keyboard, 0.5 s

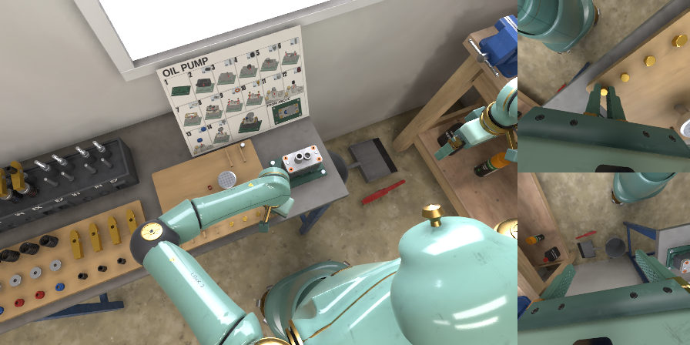R 502 718 336, 0 100 0, -93 0 -38, 110. L 33 918 229, 1 100 0, -87 1 49, 12. Base. Camera 953, 0 94 35, 100 0 0

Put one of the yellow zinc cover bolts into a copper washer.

L> d1 r37 w1 q1 x5
